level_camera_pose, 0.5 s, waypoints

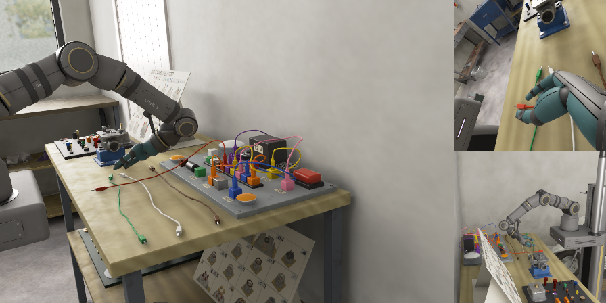R -315 315 1081, -77 32 -56, -36 50 79, 12, tips 13 22 105, 13 57 105, 5 36 62. Base. Camera 378, -2 26 96, 100 6 0
R421579520423532444464550579012t500500500i500500500m500500500 B500500500

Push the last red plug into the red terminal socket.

R421582520428552454455516588013i500499500
